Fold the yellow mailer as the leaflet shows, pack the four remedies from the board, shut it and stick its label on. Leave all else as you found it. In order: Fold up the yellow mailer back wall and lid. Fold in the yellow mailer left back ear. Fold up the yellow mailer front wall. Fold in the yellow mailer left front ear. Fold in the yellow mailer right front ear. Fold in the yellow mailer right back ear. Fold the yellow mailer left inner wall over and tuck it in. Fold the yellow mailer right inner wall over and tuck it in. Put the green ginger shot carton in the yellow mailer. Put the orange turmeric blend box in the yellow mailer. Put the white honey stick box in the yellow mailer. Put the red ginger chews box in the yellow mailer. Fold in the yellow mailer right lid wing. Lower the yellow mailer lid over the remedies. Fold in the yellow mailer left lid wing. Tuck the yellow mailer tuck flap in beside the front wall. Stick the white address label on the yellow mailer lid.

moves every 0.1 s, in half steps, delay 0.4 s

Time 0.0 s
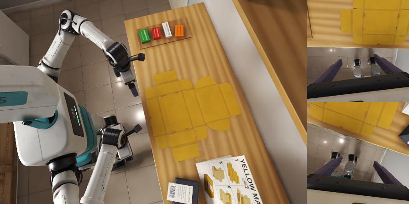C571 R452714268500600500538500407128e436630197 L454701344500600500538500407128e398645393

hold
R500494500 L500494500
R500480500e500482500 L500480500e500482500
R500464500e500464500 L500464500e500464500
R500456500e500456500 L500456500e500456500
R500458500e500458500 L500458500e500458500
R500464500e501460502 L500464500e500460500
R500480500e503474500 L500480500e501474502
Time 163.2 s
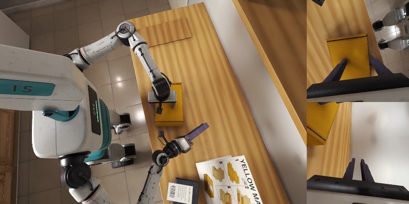C571 R546710290581520555528404493022e460702184 L494730320501600500400501500090e456660386

R489464483492508503500 L498504501500500500460
R477432465487516506500 L498500501498500501460
R469418458483520508500 L500498500
R468418459482520509500 L501486502500500500500
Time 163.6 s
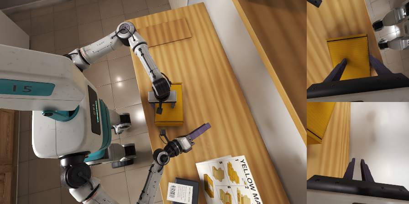C571 R546710290582519553527404493022e460703186 L494730320501600500400501500090e456660386

R468418457480520511500 L502448503500498497465
R468418457482520509500 L501412507498490497500
R466414458481520508500 L498414514498478497500
R470422460483520508500e534436529 L500436523496468495500e477462523
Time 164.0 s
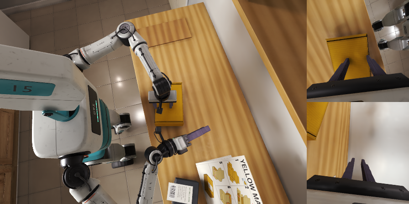C571 R541696283587528541531405499026e463695184 L493729320500600499400500500058e456660386

R480452475489512506500e519454518 L500452526495464494500
Re507486509 L498460527495462494500
L500466526495462494500
R503500500 L500468526495464494500
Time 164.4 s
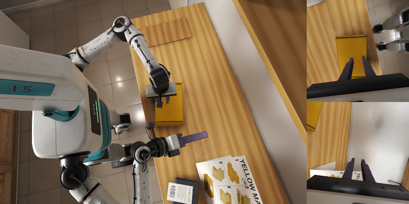C571 R535680274589537525537407506026e470683188 L494715322502600498400502492034e454654388

L498468527493464495500
L497468525493462495500
L500468526495462494500
L500468526495464494500
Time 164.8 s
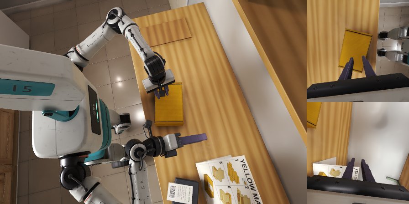C571 R532674271589541519540409508026e473678190 L494704329509599495408507460034e449648394

L498468527495464494500
L498468527496464495500
L498468527496464495500e476480514
L498466527495462494500e473478514
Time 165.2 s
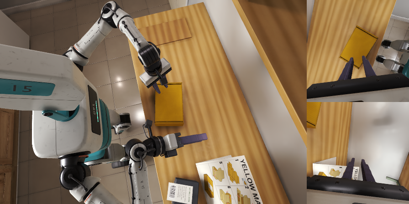C571 R532674271589541519540409508026e473678191 L493697334515599494424508436034e444645400

L500466528495462494500
L500468528495464494500
L500468528495464494500
L498468527495464494500
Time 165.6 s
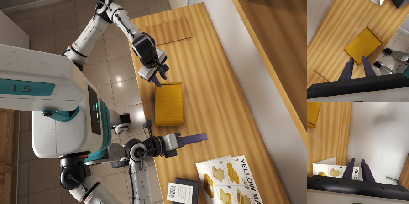C571 R532674271589541519540409508026e473678191 L493690340521598496445508417034e438641403

L498468527493464495500
L498468530495462494500
L498468530495462494500
L497466528495464494500e478480502
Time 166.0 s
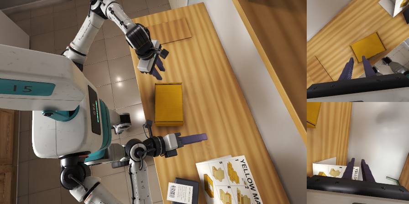C571 R532674271589541519540409508026e473678191 L493683346527596499471507405034e433638406

L498466527495464494500e478480502
L498470527495466494500e484484500
L499482518498478497500
hold
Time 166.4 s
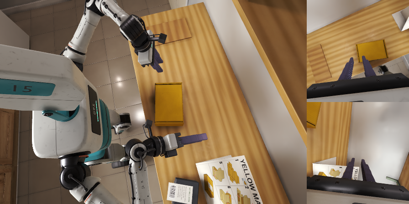C571 R532674271589541519540409508026e473678191 L492676352531595502496503400034e429636408

hold
hold
hold
B499500499
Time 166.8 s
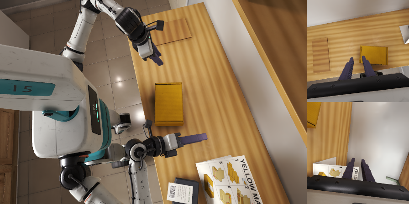C571 R532674271589541519540409508026e473678191 L492670357534594506520500402034e425632408

B493500491
B483500475
R496498495 L498498497 B471501458
L498496494 B461502445
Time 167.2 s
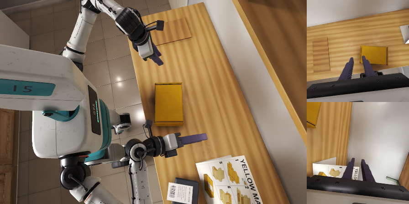C571 R532674271589541519540409508026e473678191 L492670357534594507520500402034e425632408

R495498497 B455503437
B454503435
R500500500500502500500 B456502439
B463501448
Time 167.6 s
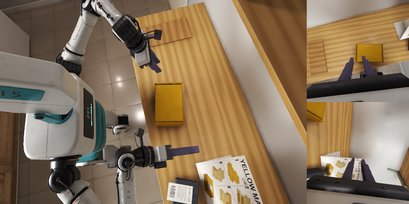C571 R521674256591541510540409505026e459678183 L489670346534594503510500401034e427632404

B473501461
B485501478
R505502503 L502504503
R507502505
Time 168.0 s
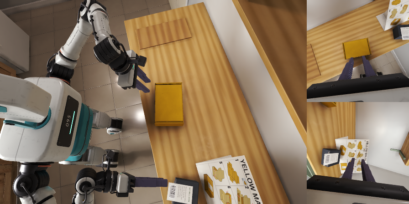C571 R491674229591540492540409496026e416678169 L477670323534594497491500400034e428632392

hold
hold
R497498500500498500500 L498498501
hold
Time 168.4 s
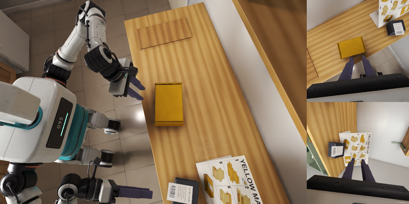C571 R482673222591540487540409494026e399678166 L473670317534594495486500401034e427632387

hold
hold
R504538499499508498500
R508576497499516496500
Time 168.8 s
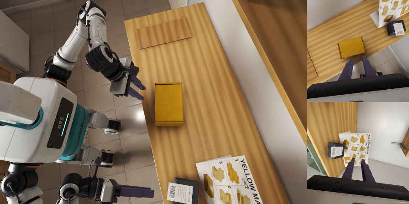C571 R483673223591541488540409494026e400678167 L473670317534594495486500401034e427632388

R510590497499518496500
R510588497499518496500
R509588498499520496500
R508588497499520496500
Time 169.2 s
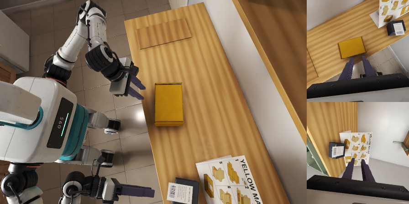C571 R483679223590540484539408493026e400679167 L473670317534594495486500401034e427632388

R508586497499518496500
R508580497498516497500e512536524
R504550499499510498500e508520517
R503516500
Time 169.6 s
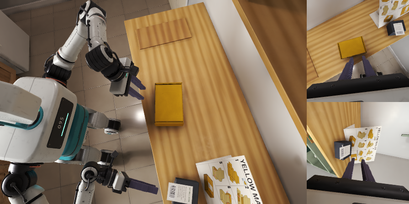C571 R485699222588536471535407488026e403690171 L473670317534594495486500401034e427632388

R500502500
hold
R502504499500500500500
R508524497498500494500
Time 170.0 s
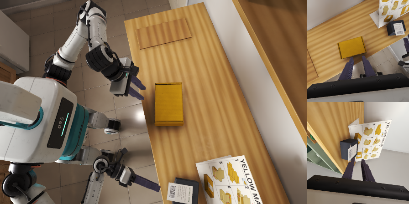C571 R487712221586534462531406486026e405698176 L473670317534594495486500401034e427632388

R513548494494500487500
R517558492493500485500
R517558492493500485500
R521550491494500487500
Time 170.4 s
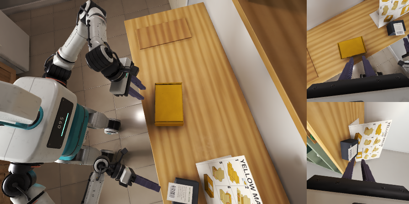C571 R487713221586533462530406486026e405699176 L473670317534594495486500401034e427632388

R524540488494500489500
R528522488
R530508486
R532500485e508488497
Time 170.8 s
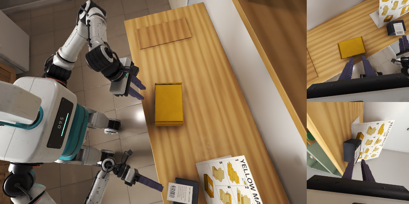C571 R491726219589522460520402491026e402705177 L473670317534594495486500401034e427632388

R528500488e508488497
R517500492
hold
R500500500
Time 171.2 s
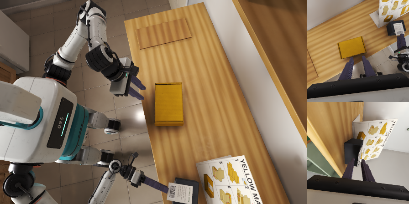C571 R497730216590518460516402493026e401707178 L473670317534594495486500401034e427632388

hold
R500500500500500500474
hold
hold
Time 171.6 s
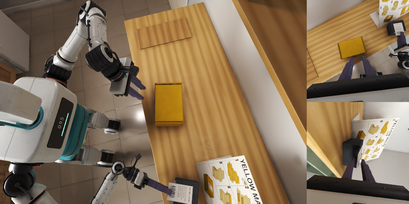C571 R500730215590518460516402493026e402706178 L473670317534594495486500401034e427632388

hold
hold
hold
hold
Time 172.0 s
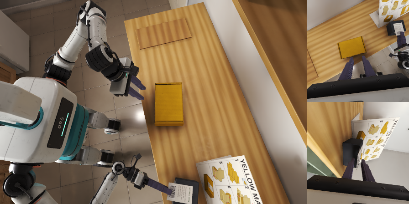C571 R500730215590518460516402493026e402706178 L473670317534594495486500401034e427632388

R500508500501500502500
hold
hold
R500506500
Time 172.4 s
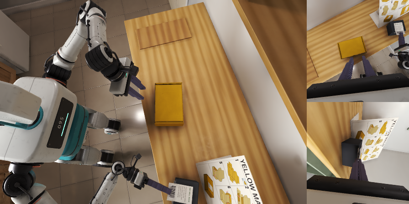C571 R500728215590517460515401494000e402706178 L473670317534594495486500401034e427632388

R497500502
R491490505503498500500
R479478509503498500500
R466470515
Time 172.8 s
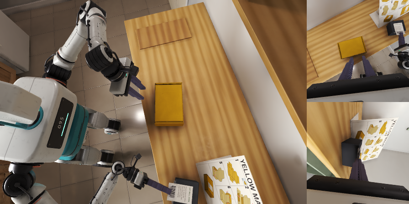C571 R500729215590516460515401494000e402706178 L473670317534594495486500401034e427632388

R462456517501500504500
R462444517502500506500
R461430516503498508500e509468493
R464420513503496510500
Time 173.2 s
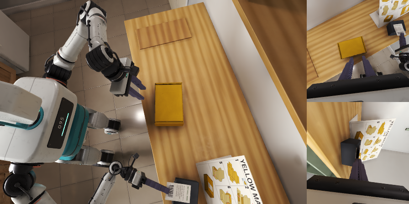C571 R497725216590517461516401493000e402705177 L473670317534594495486500401034e427632388

R473408511504490512500
R483402511504484515500
R486396508504480515500
R488394507504476515500e485430471
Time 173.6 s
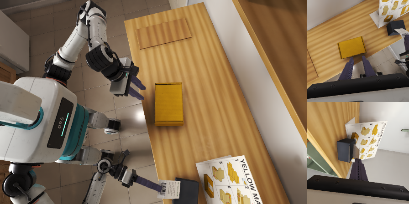C571 R488712220590523463521403491000e402701175 L473670317534594495486500401034e427632388

R488396507504476515500e483430472
R488402507504478512500
R492440506503486508500
hold
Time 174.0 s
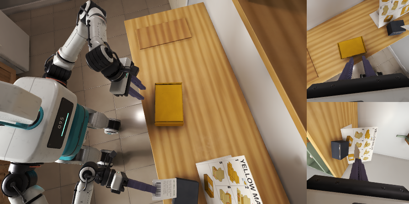C571 R485693222591532473531405491000e402689171 L473670317534594495486500401034e427632388

hold
hold
hold
R500500500
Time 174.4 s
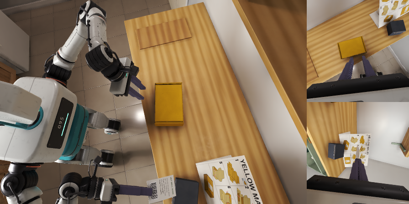C571 R482673224591540488540409494000e400677167 L473670317534594495486500401034e427632388

B501500504
B501500514
B502500529
L500500503 B503500544
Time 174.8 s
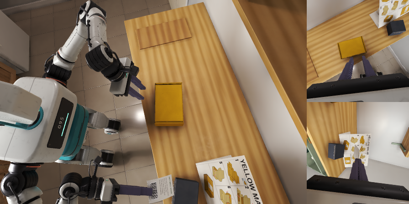C571 R482673224591541488540409494000e400677167 L473670317534594495486500401034e427632388

R501500504 B504500555
L500500503 B505500563
B505501569
B505501571
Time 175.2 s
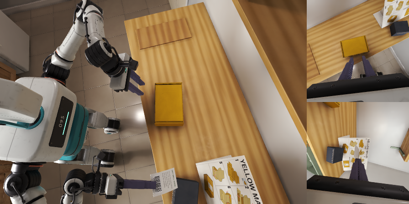C571 R487673231591540494540409497000e406677169 L472670324534594497492500400034e423632391

B505500568
R500500500 B505500562
B504500553
B503500542
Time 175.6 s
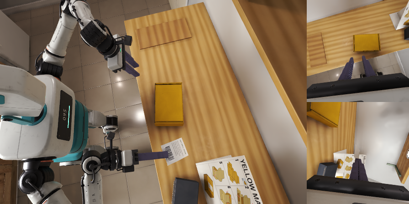C571 R498674260591541512540409505000e430677181 L465670348534594504512500401034e406632402

R499500498 B502500528
R499500496 L500500497 B501500513
R501500494 L503500498
hold
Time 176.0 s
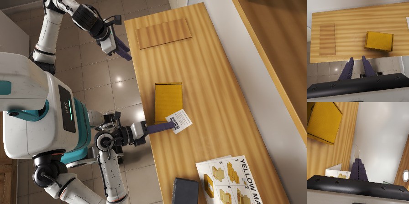C571 R504674287587541528539409512000e452677198 L455670367533594510529500404034e386632411

hold
hold
R493520521499512496500 L535520477500506500500
R484540541499524493500 L572538453500510497500
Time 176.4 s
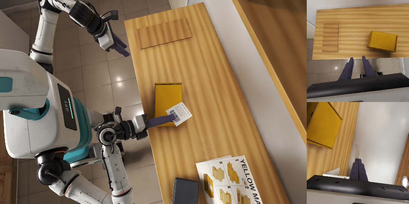C571 R504673292586541531538409513000e457677203 L453670371532594511533500406034e380632412

R481546551501528492500 L590548446500512497500
R482542548501528492500 L586544447500512497500
R480536542501522492500e521484593 L572536453500512497500e554510459
R482532538499518493500e512420570 L562530459500510497500e543508464
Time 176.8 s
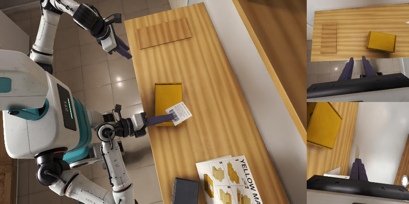C571 R503676294589539526537408511000e459678206 L458673367533594510530500405034e383633411

R483530534501518494500e502374570 L557528462500510497500e539512466
R483536537501522494500e486364595 L566534458499510496500e546518458
R481544541498526494500e469384625 L581540451499512496500e553524448
R480546542499528493500e456420640 L586544447500512497500e557528437
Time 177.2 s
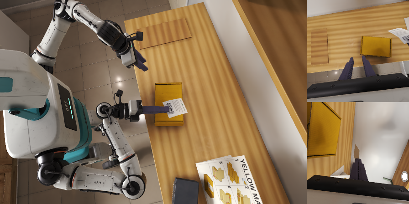C571 R499685304594533509532405504000e466679229 L475682356534594508522500402034e397635401

R480546542501528492500e448458636 L586544444500512497500e555532431
R480554542501524492500e448494624 L588544443499514496500e551536426
R483562539501520492500e452520607 L586544444499514496500
R492566525498512491500e464532580 L580540449501512494500
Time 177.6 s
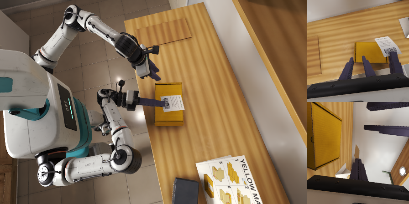C571 R495693313596526491526403500000e463652251 L491690346536593505513500401034e407639391

R500566510498504491500e482542548 L575536453502510496500
R504552502499500493500e493538526 L558526464500508497500
R503526500e499520508 L528514480
hold
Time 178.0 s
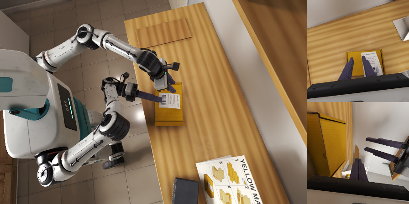C571 R492703321595519475519402495000e452649279 L507699335537593501505500400034e419647374

L501498502500500497500
R500500500
hold
R500508500 L499508496
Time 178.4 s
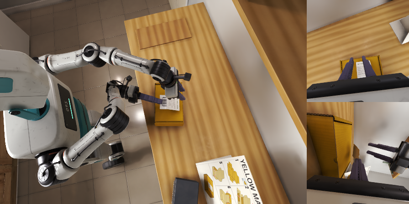C571 R493714322595514473513401496000e449657286 L519705328538592499499500400034e424654356

R499524498 L496526488500500503500
R499534498 L493544482
R499532498 L492548481500500503500
R497524500 L492546481500500503500
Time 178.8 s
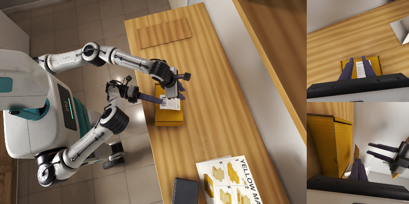C571 R492714322595514473513401496000e449657286 L519705328539592500499500400034e424654357

R496520501 L491546479501500504500
R494518499 L493546482501500504500
R494516499 L497546492500500503500
R497512500 L499540498
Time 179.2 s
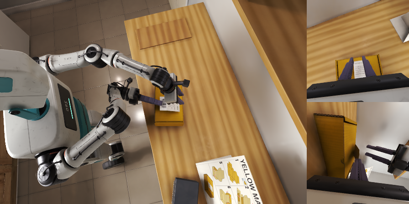C571 R492721322595514473513401496000e450661287 L517714324537593500499500400034e425657357

L500532500
L500526500500500503500
L500522500
L502514499
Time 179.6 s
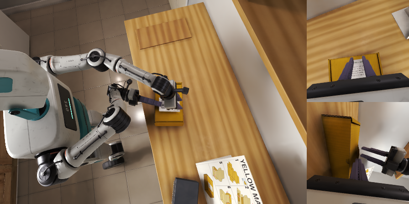C571 R491724322595514473513401496000e449664288 L516723321535594500499500400034e426662355

hold
hold
R500500500
hold
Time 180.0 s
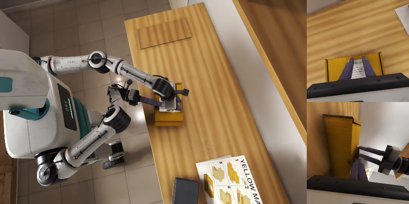C571 R491725321595514473514401496000e449665288 L516728321534594500499500400034e426666355

hold
hold
R502502499500500500500
hold
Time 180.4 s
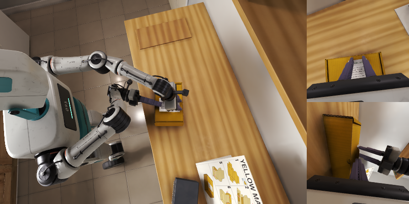C571 R491725321595514473514401496000e449665288 L516728321534594500499500400034e426666354

hold
hold
R501500502501500502513
hold
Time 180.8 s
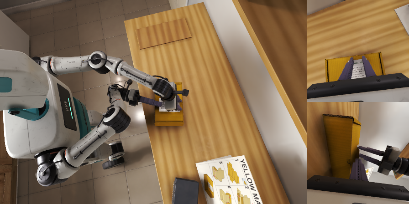C571 R491725321595514474513401497000e449665288 L516728321534594500499500400034e426666354

hold
hold
hold
R502502499
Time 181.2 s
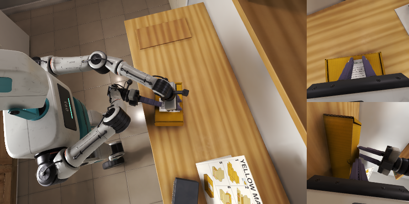C571 R491725321595514474514401497000e449665288 L516728321534594500499500400034e426666354

hold
hold
hold
hold
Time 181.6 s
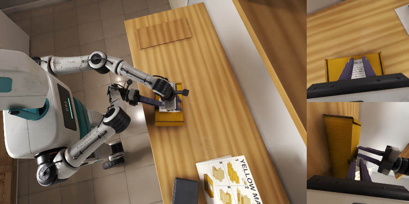C571 R491725322595514474514401496013e449665288 L516728321534594500499500400034e426666354

R503502500500502500500
R503502500
hold
hold
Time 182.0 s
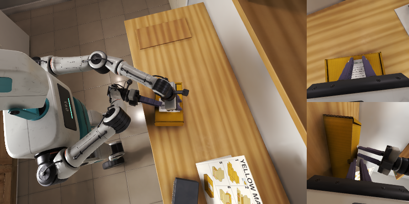C571 R491725322595514474514401496013e450665288 L516728321534594500499500400034e426666354

R490498500500490500500
R477496500500478500500
R466498499500472500500
R459500497500470503500
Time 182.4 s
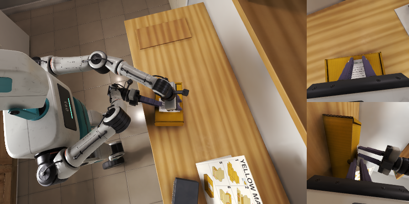C571 R492725321595514473514401496013e449665288 L516728321534594500499500400034e426666354

R452504487501474514500
R450508476501480527500e517464461
R456522474499484531500e519470459
R466534476500486528500
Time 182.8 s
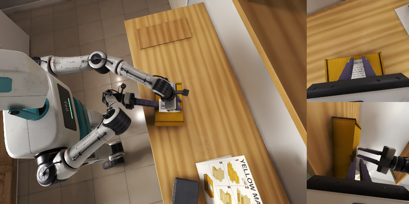C571 R485724321598515489515401499013e451662286 L516728321534594500499500400034e426666354

R490544485500492516500
R515548496499498506500
R531532501
R533512499
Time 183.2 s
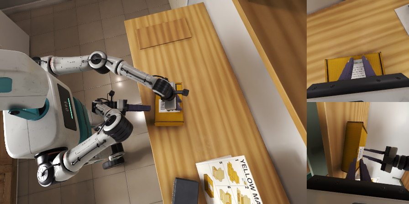C571 R475727317594533505533406502013e454655279 L516728321534594500499500400034e426666354

R522502498
hold
R503500500
hold
